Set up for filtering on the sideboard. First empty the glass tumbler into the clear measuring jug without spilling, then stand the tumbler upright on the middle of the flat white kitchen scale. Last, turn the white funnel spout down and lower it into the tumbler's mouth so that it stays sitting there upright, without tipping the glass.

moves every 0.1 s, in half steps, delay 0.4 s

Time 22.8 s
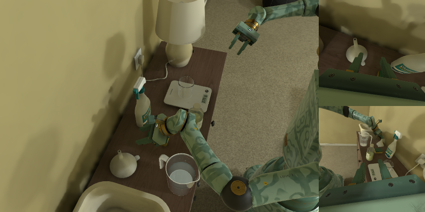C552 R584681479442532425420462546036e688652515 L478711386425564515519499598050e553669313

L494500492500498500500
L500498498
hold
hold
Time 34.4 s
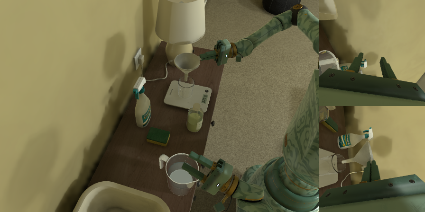C552 R546686473404500471500400500002e661662517 L521678345415478547533407517050e595668255

R502546500
R502538500
R500528500e488506497
R500520500
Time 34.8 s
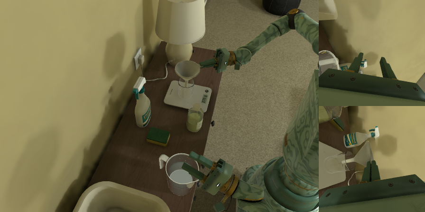C552 R547698473404500471500400501002e660667516 L521678345415478547533407517050e595668255

R502514500
R502512500
R500508500
R500506500
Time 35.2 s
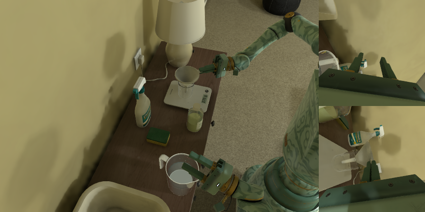C552 R547705473404500471500400501002e657670515 L521678345415478547533407517050e595668255

R500506500
R500506500
hold
hold
